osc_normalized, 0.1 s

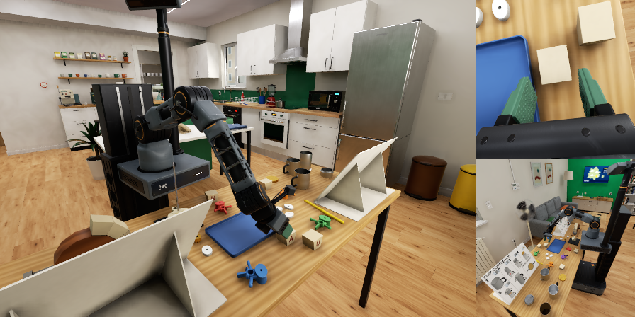R 611 106 850, 11 63 -77, 98 -17 0, 57. Base. Camera 918 -433 1286, -63 71 -32, 74 67 0

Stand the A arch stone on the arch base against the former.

[-0.002, 0.005, -0.002, -0.001, -0.003, 0.008, -0.20, 0.000, 0.000, 0.000]
